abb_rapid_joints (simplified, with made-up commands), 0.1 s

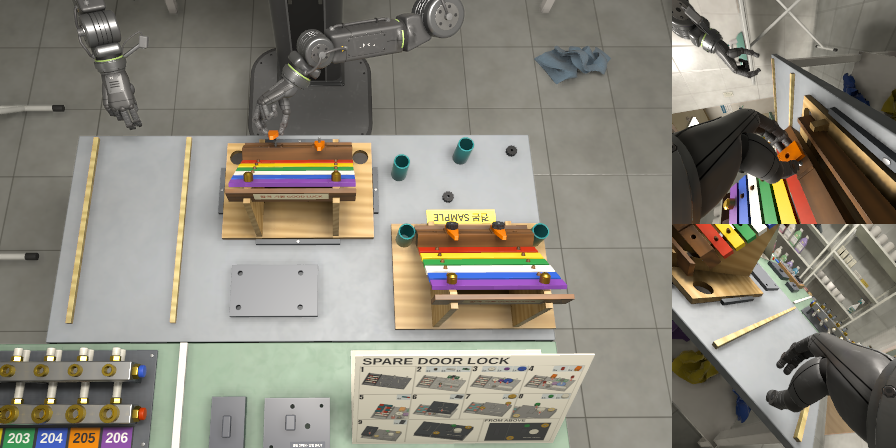R joints -17 72 -2 115 49 -40 22, 449 -374 90, 10 0 -100, 98 20 10, 30, tips 13 18 104, 20 61 105, 5 61 106, -8 34 56, -18 33 50. L joints 38 25 -69 110 11 -48 -25, 494 -54 102, 77 0 -64, 0 100 0, 19, tips 13 -25 104, 19 -56 105, 6 -57 105, -8 -36 47, -18 -35 42. Torso joints 761. Base. Camera 1126 77 1246, -34 1 -94, 1 100 0
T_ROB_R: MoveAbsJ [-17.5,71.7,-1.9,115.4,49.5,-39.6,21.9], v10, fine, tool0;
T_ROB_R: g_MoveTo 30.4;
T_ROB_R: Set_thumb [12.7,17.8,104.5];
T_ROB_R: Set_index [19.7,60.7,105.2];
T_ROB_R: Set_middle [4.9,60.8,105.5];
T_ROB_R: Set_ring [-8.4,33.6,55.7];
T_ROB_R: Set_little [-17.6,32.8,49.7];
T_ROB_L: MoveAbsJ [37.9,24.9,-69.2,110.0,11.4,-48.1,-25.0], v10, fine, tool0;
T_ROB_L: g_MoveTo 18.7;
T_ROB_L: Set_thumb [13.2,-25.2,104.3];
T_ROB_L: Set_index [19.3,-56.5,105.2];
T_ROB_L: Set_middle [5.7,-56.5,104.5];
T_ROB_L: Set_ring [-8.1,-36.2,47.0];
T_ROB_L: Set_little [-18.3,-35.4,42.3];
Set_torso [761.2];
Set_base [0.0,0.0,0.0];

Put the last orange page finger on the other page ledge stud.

T_ROB_R: g_MoveTo 30.3;
T_ROB_R: Set_thumb [12.9,17.9,104.1];
T_ROB_R: Set_index [19.6,59.9,105.2];
T_ROB_R: Set_ring [-8.5,33.3,55.4];
T_ROB_R: Set_little [-18.1,32.8,49.2];
T_ROB_L: MoveAbsJ [38.0,25.5,-69.1,109.9,12.0,-46.7,-25.3], v30, fine, tool0;
T_ROB_L: g_MoveTo 3.7;
T_ROB_L: Set_thumb [13.7,-35.1,101.4];
T_ROB_L: Set_index [18.7,-51.0,103.9];
T_ROB_L: Set_middle [5.2,-52.4,103.6];
T_ROB_L: Set_ring [-8.2,-35.9,47.2];
T_ROB_L: Set_little [-18.0,-35.5,42.3];
Set_base [0.1,0.0,0.0];
